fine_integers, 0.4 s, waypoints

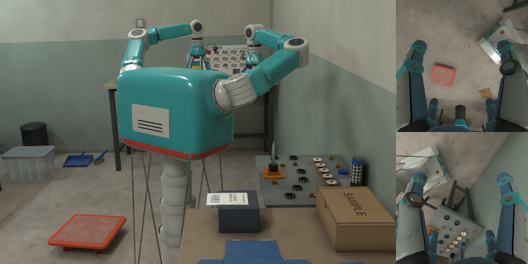R 458 -78 273, 0 -1 -100, 41 -91 1, 126, tips 0 -73 123, 72 0 123, 0 72 123, -72 0 123. L 489 275 296, 0 0 -100, 0 -100 0, 126, tips 0 73 123, 73 0 123, 0 -73 123, -73 0 123. Base. Camera -1130 -1081 583, 73 62 -28, 64 -77 -4
45826,-7820,27306,30661,6518,39,12610,0,-7256,12322,7244,0,12325,0,7237,12328,-7245,0,12325,48907,27484,29597,-31415,-3,21,12610,0,7270,12313,7278,0,12309,0,-7276,12310,-7277,0,12310,0,0,0

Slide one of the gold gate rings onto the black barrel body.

45999,-7682,27267,30654,6512,20,12610,0,-7253,12323,7235,0,12329,0,7235,12329,-7235,0,12329,49019,27568,29526,-31420,1,40,12610,0,7273,12311,7280,0,12308,0,-7278,12309,-7280,0,12308,-72,416,-819
